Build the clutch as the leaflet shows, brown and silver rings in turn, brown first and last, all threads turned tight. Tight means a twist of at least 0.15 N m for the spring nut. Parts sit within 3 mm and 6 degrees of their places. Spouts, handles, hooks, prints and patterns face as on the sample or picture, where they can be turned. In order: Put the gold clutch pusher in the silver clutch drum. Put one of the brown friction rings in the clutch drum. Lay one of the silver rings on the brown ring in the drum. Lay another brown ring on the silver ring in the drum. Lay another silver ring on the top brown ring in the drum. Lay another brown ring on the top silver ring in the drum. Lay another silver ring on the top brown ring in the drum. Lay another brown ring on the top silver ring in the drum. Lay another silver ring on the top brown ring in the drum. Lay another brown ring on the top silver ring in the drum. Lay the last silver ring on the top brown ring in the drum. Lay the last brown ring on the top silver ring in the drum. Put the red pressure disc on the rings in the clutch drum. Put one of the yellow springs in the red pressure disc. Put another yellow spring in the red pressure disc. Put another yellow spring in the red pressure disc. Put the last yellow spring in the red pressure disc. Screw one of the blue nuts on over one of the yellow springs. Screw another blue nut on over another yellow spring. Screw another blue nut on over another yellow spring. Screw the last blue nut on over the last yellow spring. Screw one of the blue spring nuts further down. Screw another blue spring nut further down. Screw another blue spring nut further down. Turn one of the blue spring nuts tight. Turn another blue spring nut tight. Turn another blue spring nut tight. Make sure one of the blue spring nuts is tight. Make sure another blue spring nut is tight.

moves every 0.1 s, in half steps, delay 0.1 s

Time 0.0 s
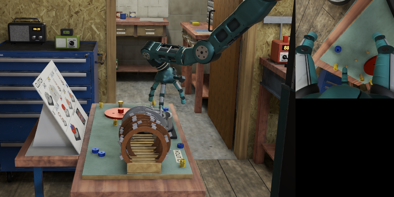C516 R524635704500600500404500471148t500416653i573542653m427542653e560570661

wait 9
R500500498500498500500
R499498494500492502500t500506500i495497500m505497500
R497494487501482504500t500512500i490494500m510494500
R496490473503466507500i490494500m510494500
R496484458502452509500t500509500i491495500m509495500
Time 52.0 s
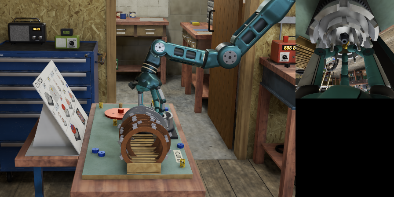C516 R512627641526595484593480532017t500483653i515509652m485508653e579574659

hold
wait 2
Rt500502500i499499501m501499500
R500504500t500504499i496498499m505497498
R500506500t500501500i499499500m501499500
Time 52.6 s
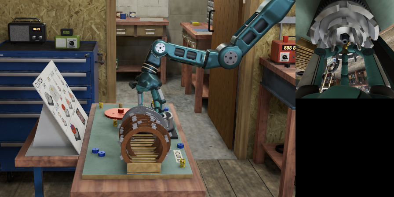C516 R512627641525596485593481531017t500483653i515509652m485508653e580574658

R502510498
R502510498
R500512498
R500510500
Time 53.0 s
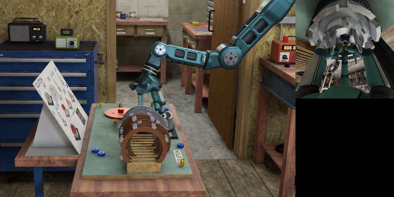C516 R512628640525596485593481531014t500484653i513508652m487507653e580574658

R500510500
R500510500
hold
R500504500
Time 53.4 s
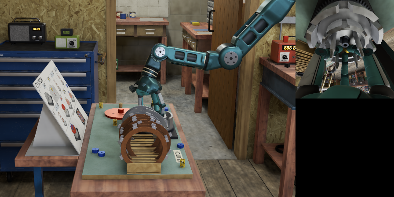C516 R512631640525596485593481531014t500484653i513508652m487507652e580574658

R500504500
Rm498501500
hold
hold
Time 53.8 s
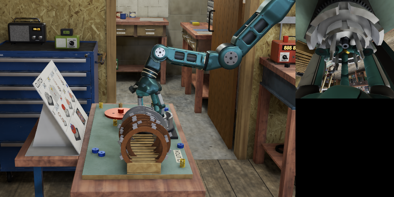C516 R512631641525596484593481531014t500484653i513508652m488507652e580574658

R502502502
Rt500503500i498499500m500500501
Rt500505500i496498500m502499501
R500500500m503498501
Rt500502499i498499499m502499499
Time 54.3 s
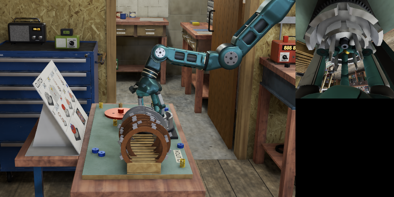C516 R512631641525596484593481531010t500487653i512507652m488507653e580574658

Rt500504497i494496496m506496496
Rt500505497i493496495m507496495
Rt500502499i496498498m504498498
R500500502t500501499i496497497m504497497
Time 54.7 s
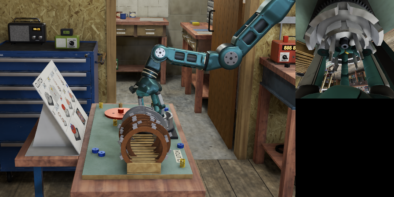C516 R512631641525596485593481531005t500491650i510506651m489506652e580574658

Rt500501499i494497497m506497497
Rm506496496
Ri493496496
Rm507496496
